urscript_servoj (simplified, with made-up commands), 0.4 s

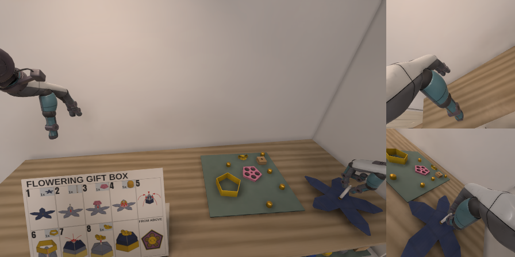R joints 50 101 -59 97 131 -26 -43, 534 -678 931, 3 7 -100, 96 26 4, 0, tips 21 45 153, 24 69 154, 9 56 79. L joints 73 53 -23 110 56 -98 30, 714 370 1197, 0 0 -100, -100 0 0, 119, tips 22 14 152, 30 -130 154, 6 -130 154. Torso joints 494. Base. Head -6 33. Camera 195 -10 1480, 83 -9 -55, -11 -99 0
right: servoj([0.8738, 1.7658, -1.0288, 1.6905, 2.2798, -0.4582, -0.7482])
right: rq_move(255)
right: set_thumb([0.021, 0.045, 0.153])
right: set_index([0.024, 0.069, 0.154])
right: set_middle([0.009, 0.056, 0.079])
left: servoj([1.2813, 0.9330, -0.4002, 1.9272, 0.9724, -1.7153, 0.5284])
left: rq_move(0)
left: set_thumb([0.022, 0.014, 0.152])
left: set_index([0.030, -0.130, 0.154])
left: set_middle([0.006, -0.130, 0.154])
set_torso([0.494])
set_base([0.000, 0.000, 0.0000])
set_head([-0.1111, 0.5818])

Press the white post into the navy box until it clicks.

right: servoj([0.8680, 1.7251, -1.0676, 1.6659, 2.2887, -0.4166, -0.7890])
right: set_thumb([0.024, 0.059, 0.148])
right: set_index([0.027, 0.055, 0.149])
set_base([0.000, 0.000, -0.0001])
